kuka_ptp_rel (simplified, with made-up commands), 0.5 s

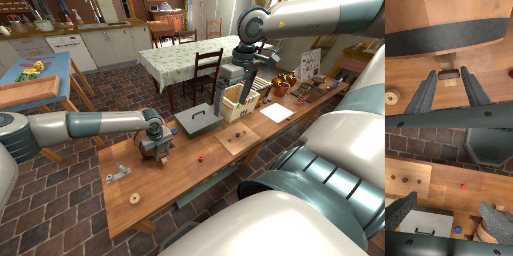R joints -8 115 21 132 -64 83 -134, 385 -404 409, 0 0 -100, 0 100 0, 128. L joints 90 0 -109 94 -92 71 93, 510 -116 130, 1 0 -100, -3 -100 0, 49. Torso joints 741. Base. Camera 121 -48 727, 57 -38 -73, -55 -83 0

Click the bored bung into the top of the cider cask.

R: PTP_REL {A1 0.09, A2 -0.08, A3 -0.04, A4 0.08, A5 -0.04, A6 0.04, A7 0.04}
L: PTP_REL {A1 1.42, A2 0.33, A3 0.98, A4 0.94, A5 1.20, A6 1.09, A7 0.18}
L: GRIP(61.7)
